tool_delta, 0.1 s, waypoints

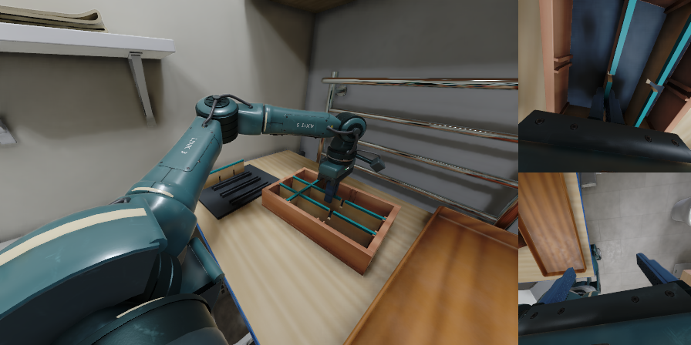R 459 38 -122, 0 100 0, 67 0 -74, 110. L 210 313 414, 0 100 1, -74 0 -67, 6. Base. Head 48 29. Camera 362, 0 48 88, 100 0 0

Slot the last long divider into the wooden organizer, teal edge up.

R501500500500500500500 L500500501499500499512 B500500500 E499500
